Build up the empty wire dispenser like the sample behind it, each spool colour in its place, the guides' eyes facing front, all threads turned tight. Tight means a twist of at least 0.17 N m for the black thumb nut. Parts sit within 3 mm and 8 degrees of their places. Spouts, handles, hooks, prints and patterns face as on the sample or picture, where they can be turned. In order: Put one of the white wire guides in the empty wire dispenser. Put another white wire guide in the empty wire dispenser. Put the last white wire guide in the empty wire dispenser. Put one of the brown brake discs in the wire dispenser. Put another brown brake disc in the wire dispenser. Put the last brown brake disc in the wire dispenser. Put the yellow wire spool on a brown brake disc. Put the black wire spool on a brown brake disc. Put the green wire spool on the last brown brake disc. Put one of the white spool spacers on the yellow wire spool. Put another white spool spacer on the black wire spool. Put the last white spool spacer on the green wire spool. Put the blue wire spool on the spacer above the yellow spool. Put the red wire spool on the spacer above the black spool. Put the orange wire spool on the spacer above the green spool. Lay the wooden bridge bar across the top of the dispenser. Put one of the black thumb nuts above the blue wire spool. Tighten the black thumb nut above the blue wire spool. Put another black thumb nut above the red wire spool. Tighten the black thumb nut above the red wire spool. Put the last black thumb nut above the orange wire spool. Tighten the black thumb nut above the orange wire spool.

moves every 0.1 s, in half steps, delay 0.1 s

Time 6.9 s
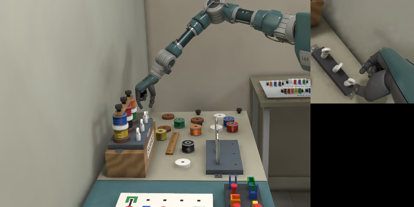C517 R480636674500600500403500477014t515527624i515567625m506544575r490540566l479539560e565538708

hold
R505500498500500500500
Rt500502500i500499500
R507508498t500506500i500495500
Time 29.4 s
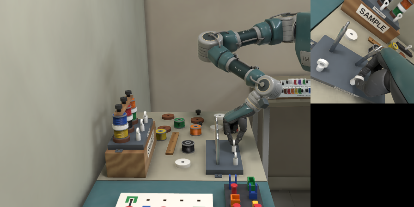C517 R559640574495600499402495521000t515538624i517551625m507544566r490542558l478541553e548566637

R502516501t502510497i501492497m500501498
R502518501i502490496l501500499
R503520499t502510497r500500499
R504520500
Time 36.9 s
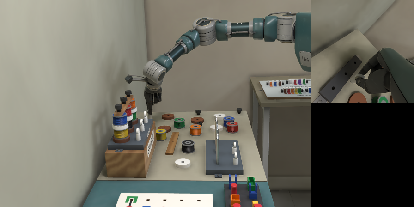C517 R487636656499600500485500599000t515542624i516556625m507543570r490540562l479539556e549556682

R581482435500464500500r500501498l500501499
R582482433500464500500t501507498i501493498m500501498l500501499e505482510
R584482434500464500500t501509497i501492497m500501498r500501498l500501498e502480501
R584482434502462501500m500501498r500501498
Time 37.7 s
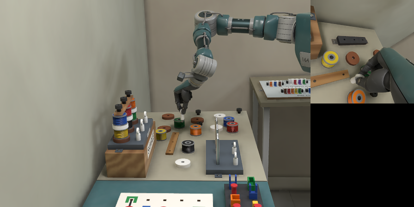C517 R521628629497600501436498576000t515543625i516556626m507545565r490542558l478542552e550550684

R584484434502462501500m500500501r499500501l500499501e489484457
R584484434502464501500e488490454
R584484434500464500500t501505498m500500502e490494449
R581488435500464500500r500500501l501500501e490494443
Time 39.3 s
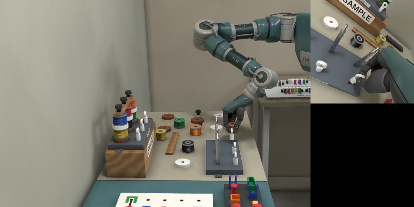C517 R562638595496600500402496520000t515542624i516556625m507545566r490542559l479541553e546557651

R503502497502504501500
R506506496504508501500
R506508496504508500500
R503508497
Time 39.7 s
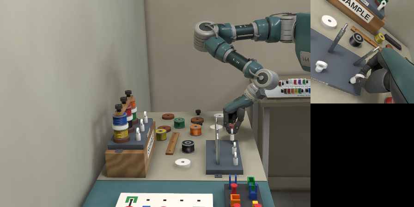C517 R563639595495600502403495524000t515542624i516556625m507545566r490542559l479541553e546558649

R503508499500500500500
R502508501e500500500
R502506501e501498498
hold
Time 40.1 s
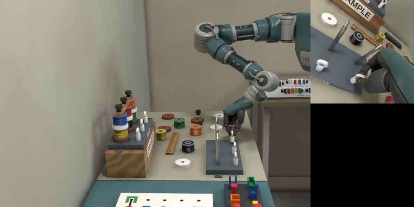C517 R562640595496600502403495525000t515542624i516556625m507545566r490542559l479541553e546559648

Rt502507498i501494498m500499501
R503502499t502508498i501493498
Rt502509497i501491497m500500499r500500499l500500499
R503506499t502510497i501490497m500501498r500500498
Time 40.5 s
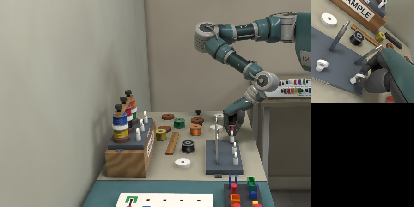C517 R562640595496600502403495525000t515543624i516557625m507544567r490542559l479541553e546559648

R503512499t502511496i502488496m500501497r500501498l500501498
R503518499i502489496r500501498
R502520501
R504520501
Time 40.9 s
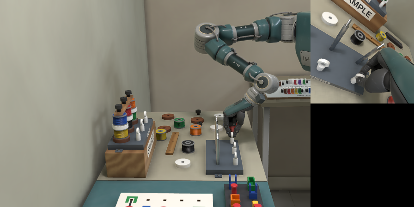C517 R562642595496600502403495525000t515543624i516556625m507545564r490543557l478542551e546560647

R504520501m500500499
R502514501t502508498i501493498
R502506501t501507498i501494498m500500501r500499501l500499501
R502502501m500499503r500499502l501499502
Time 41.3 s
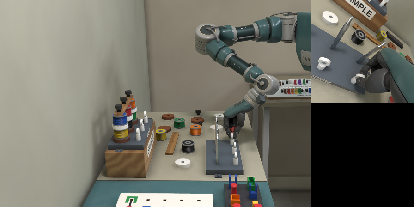C517 R563643595495600502403495524000t514543625i516556625m507545563r490543556l478542551e546561647

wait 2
Rt501505498i501496499
R502502501t500501500i500499500m500500499l500500499
R502500501t500499500i500501500r500500499
R502496501t500499500i500501500
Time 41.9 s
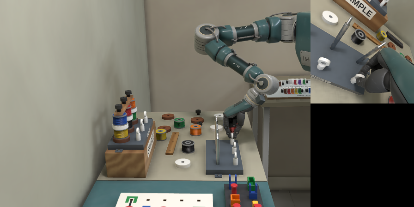C517 R562643595496600502403495524000t514542625i516557625m507544565r490542558l479541553e546561647

R503482499t500498500i500502500
R503466499t500498500i499503500e499474504
R504444500t500491499i499507499m500500502r500500502l500500502
R502428501t501484499i499513500r500498503l500500503
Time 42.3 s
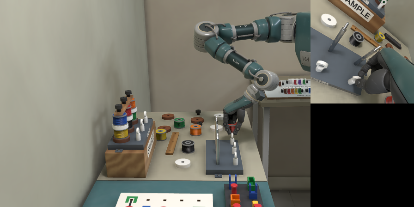C517 R562638595496600502403495525000t514539625i516559625m507544565r490542558l478541552e546558648

R492418510500494500500t500481499i499517500m499500507r500497504l500499503
R479416522496486499500t500481500i499518500r500498504e505434571
R463432535495476496500t500483500i500517500m499500506r500500502l501498503
R450456545493468495500t500483500i500517500m500500503r500500502l501499504
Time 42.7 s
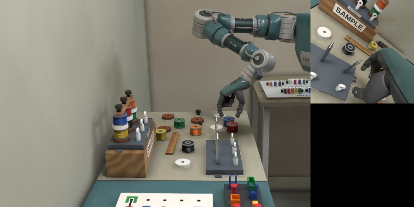C517 R559621598496600500402496518028t515518624i515579625m506544572r490539562l478540556e546547657

R443480553491464495500i500510500r500500502
R440494554491464495500i500503500r500500502e544502652
R441506552491464495500e554512641
R441514552491464495500r500501501e562520627
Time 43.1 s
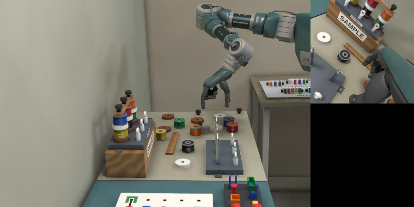C517 R547617609502600494400502492048t515504624i515591625m506544574r490539565l479539559e552542687

R441522552491462495500r500501501e565528609
R441524552491462496500
R441528552491464496500e559534579
R440530554491464495500e551532561
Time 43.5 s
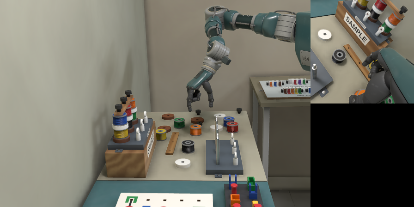C517 R534622620509599488406504465048t515503624i515591625m506544574r490540566l479539559e565547711

R440532554491462495500
R442530550491462496500
R442528548491464496500e509514510
R445528547491466496500e499522502
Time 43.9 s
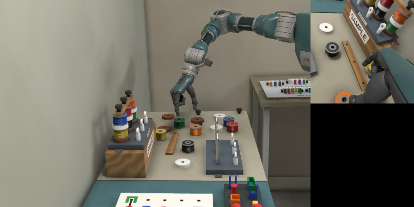C517 R521629631517597485419505441048t515503624i515590625m506544574r490540566l479539559e573552719

R446528545493466497500
R446528545493466497500
R446532545491464495500
R448536546491464495500
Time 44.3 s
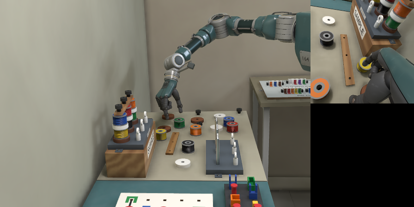C517 R509635642524596484436504423048t515503624i515590625m506544574r490540566l479539559e571556717

R452540539491468496500
R462544530492476499500
R479542520496484500500
R495536509
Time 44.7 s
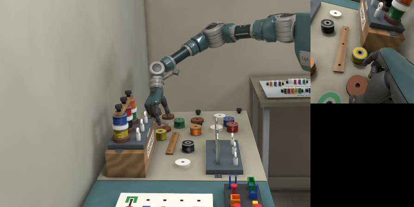C517 R499645650530594484453500412048t515503624i515590625m506544574r490540566l479539559e563565708

R502522501
R503508499
R501498498500500500500
R503498499
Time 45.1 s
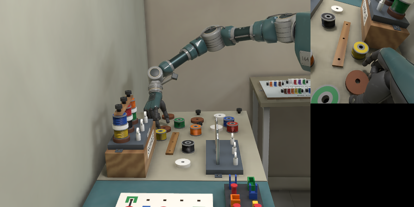C517 R499649651530594484455500411048t515503624i515590625m506544574r490540566l479539559e562569705

Rt500501500
R502504501t500506500i500495500
R502512501
R503516499t500506500
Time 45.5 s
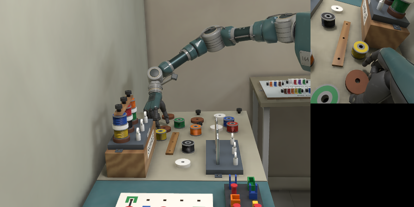C517 R499650651531594484455500411044t515506624i515588625m506544574r490540566l479539559e562569705

R503516497t500505500i500495500
R503510499t500505500i500495500
Ri500495500e501512496
Rt500503500i500495500
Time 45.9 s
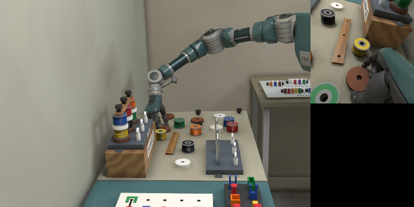C517 R498653651531594484455500411035t515512624i515582625m506544574r490540566l479539559e561571704

Rt500501500i500498500
R503498499t501506500i501493500m500500499r500500499l500500499
Rt501511499i501489499m500500497r500500497l500500497
Rt501513499i501488499l501500497
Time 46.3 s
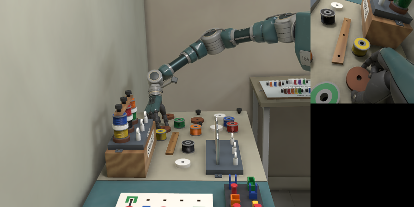C517 R499653651531594484455500411034t515513624i515580626m506544573r490540565l479539559e562572704

R503488497t501515498i501487498m500500497r500500497
R506474496i501486498m500500497r500500497l501501498
R513456490m500500497l500500498
R521444480m500500497r500500497l500500498
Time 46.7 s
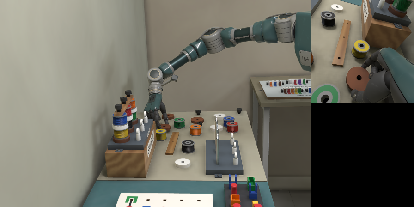C517 R499649650531594484455500411032t515514624i515580625m506544569r490540561l479540556e562571705

R533440464m500500497r500500497l500500498
R548440448
R560444435m500500497r500501498l500501498
R566450429e511470517
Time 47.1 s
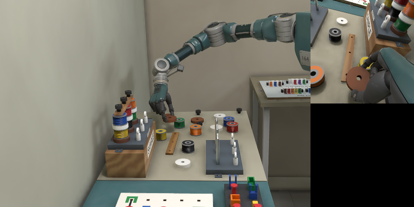C517 R507637642530594484455500411032t515514624i515580625m506544566r491540558l479540553e565564711

R567454427e508474512
R568456425m500501498r499501499l500501499e504484506
R567456427e498484499
R568456425
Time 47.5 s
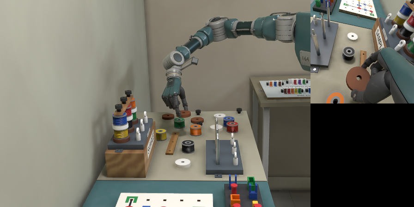C517 R520628626530594485455500411033t515514624i515580625m506544563r490541557l479541552e567559714

R568456425r500501499l500501499
R568456425
R567458427
R566462429e482474476
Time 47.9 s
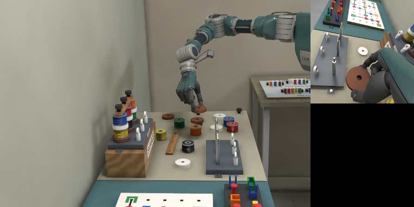C517 R534619611530594485455500411033t515514624i515580625m506545562r490542556l478542551e566555712

R558478439e479480470
R548496448
R533514464
R520522482
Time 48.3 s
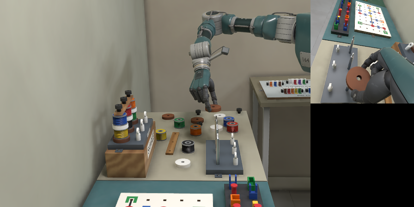C517 R545615598530594485455500411033t515514624i515580625m506545562r490542556l478542551e561552706

R508520495
hold
hold
R503500497
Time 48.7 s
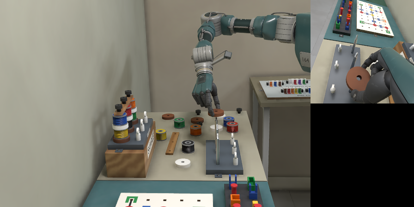C517 R546619597531594484455500411033t515514624i515580625m506545562r490542556l478542551e560553704

R503506499
R503514499
R502520501
R504522500
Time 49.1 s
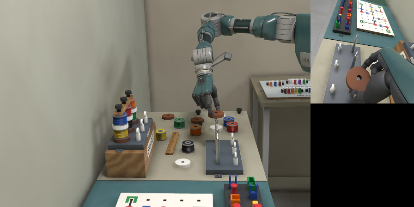C517 R546621597531594484455500411033t515514624i515580625m506545562r490542556l478542551e560553704

R503524499500500500500
R503526499
R503532499
R503540499
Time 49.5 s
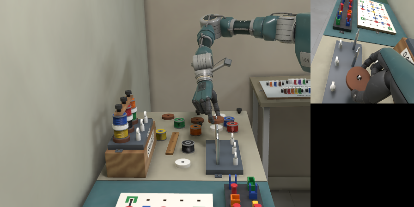C517 R546626597531594484455500411033t515514624i515580625m506545562r490542556l478542551e559555703

R503556499e492518486
R503570499e491524484
R503572499e490524481
R503564499
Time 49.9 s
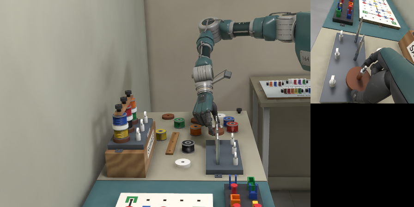C517 R547639597531594484455500411033t515514624i515579625m506545562r490542556l478542551e557559700

R503546499
R503532499
R503516499
hold
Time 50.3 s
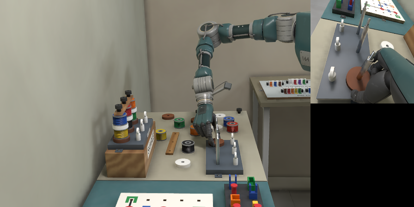C517 R546648597531594484455500411033t515513624i515579625m506545562r490542556l478542551e556564697

hold
R503502499t500510499i501490499
R503500499t500504500i500497500
Rt500499500i500501500
Rt500499500i500501500
Rt500498500i500502500
R504496500t500498500i500502500
R504482500t499494500i500506500m500500502r500499501l500499501
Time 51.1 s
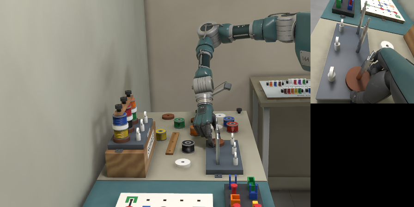C517 R546648597531594484455500411036t516511624i515581625m506545562r490542556l478542551e556564697

R503466499t499492500i500509500m500499506r500497503
R504448501i500507500m500498507r500498506l501498505
R505434504m500499507l501499503
R502416511t500499500m500500506l501499506
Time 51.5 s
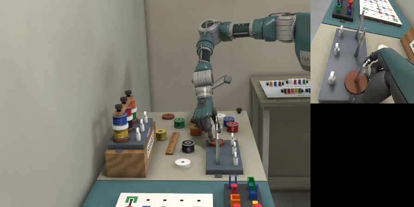C517 R546640598531594484455500411047t515504624i515590625m506543569r490540560l478540554e557561699

R501410520r500500502l500499504e522466538
R500420534r500500502l500499504e533472543
R496440550m500500501r500500502l500500502e538486551
R494474566r500500502e547502557
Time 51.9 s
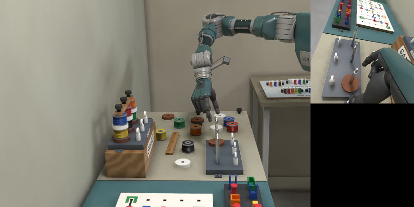C517 R546623603531594484455500411048t515503624i515590625m506544573r490540564l478539559e562555707

R490504580r500500502e551508556
R491528589e554514555
R489536594e555512552
R489538594
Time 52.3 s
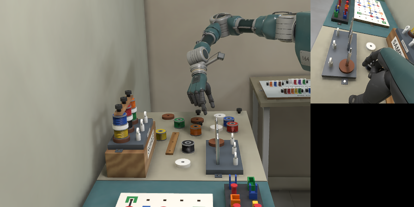C517 R543625621531594484455500411048t515503624i515590625m506543574r490540566l478539559e572556719

R489538594
R488538596
R488538596
R489538594
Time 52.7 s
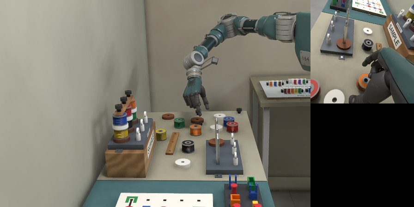C517 R540633642531594484454500411048t515503624i515590625m506543574r490540566l478539559e583558728

R489538594
R490538593
R490536586
R491532572
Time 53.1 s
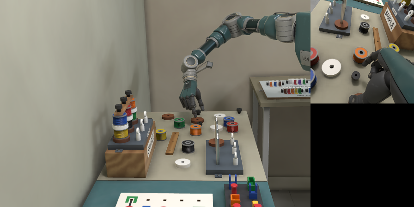C517 R538641662531594484454500411048t515503624i515590625m506543574r490540566l478539559e590558732

R493528555502500501500
R497526531
R502524511
R503514499
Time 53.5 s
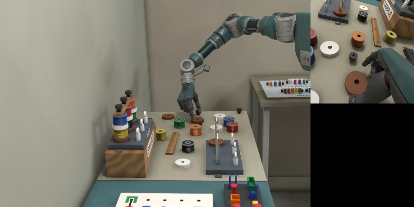C517 R536647672531594484454500411048t515503624i515590625m506543574r490540566l478539559e591558732

hold
R503500499
hold
Rt500503500i500497500
R503506497t500506500i500495500
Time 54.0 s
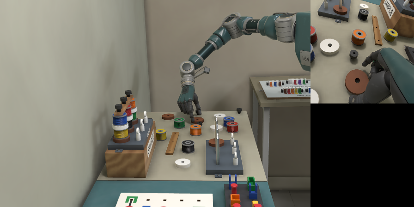C517 R536649672531594484454500411048t515503624i515590625m506543574r490540566l478539559e590559732

R503514497i500495500
R503516499t500505500i500495500
R503512499t500505500i500495500
Ri500495500
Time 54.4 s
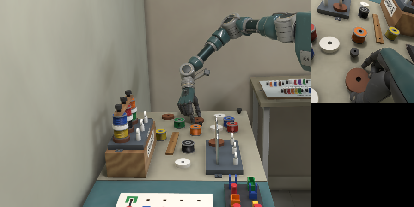C517 R536652672531594484454500411039t515509624i515584625m506543574r490540566l478539559e589559731

Rt500504500i500495500
Rt500503500i500495500
Rt500501500i500498500
Rt501506500i501494500m500500499r500500499l500500499
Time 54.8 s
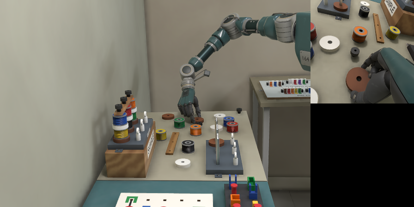C517 R536652672531594484454500411034t515512624i515580626m506543574r490540566l478539559e589560731

Rt501512499i501489499m500500497r500500497l501500497
R503496499t501513499i501488499
R503484497t500515498i501486498m500500497r500500497
R504468491m500500497r500500497l501500498
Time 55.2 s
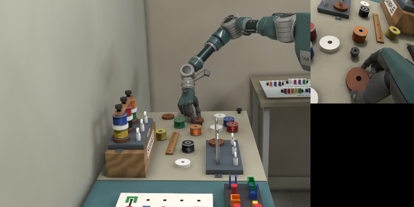C517 R536652672531594485454500411032t515513624i515579626m506543571r490540563l479539557e589560731

R505454476m500500497l500500498
R505444459m500500497r500500497l500500498
R506438440m500500497r500500497l500500498
R508438424
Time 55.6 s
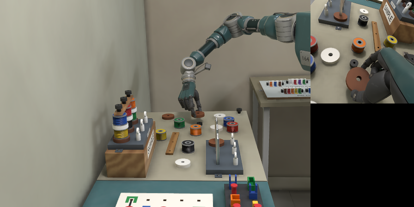C517 R537642666531594485454500411032t515514624i515579626m506544567r490540560l479539554e592558732

R509442411m500500497r500501498l500501498
R512448404
R511452401
R511456399m500501498r499501499l500501499
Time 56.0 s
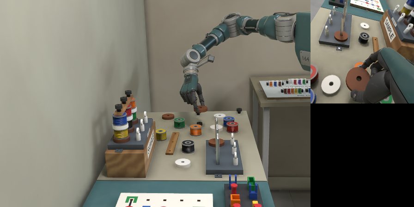C517 R538631647531594485455500411032t515514624i515579626m506544564r490540558l479540552e588558731

R510460399
R512462397497500501500
R512464397m500501500r500502499l500501499
R512466397
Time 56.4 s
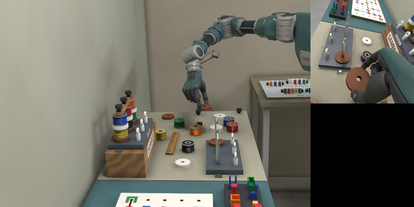C517 R540622626530594484455500411032t515514624i515579626m506545563r490541557l478541552e578559724

R510468397
R511470395
R511472395
R513476396
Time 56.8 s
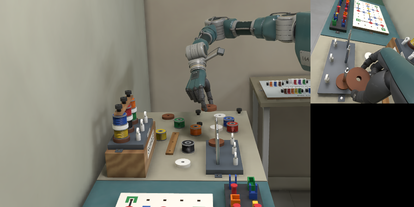C517 R541616603530594484455500411033t515514624i515579626m506545563r490543556l478542551e565559711

R512484397
R512492404
R510506420
R507518438
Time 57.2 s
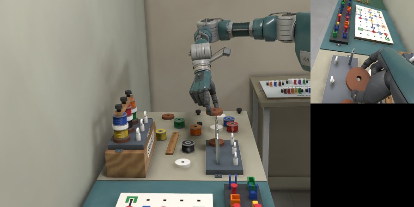C517 R543613582531594484455500411033t515514624i515579626m506545563r490543556l478542551e554558694

R506524464
R505524483
R504516495
hold
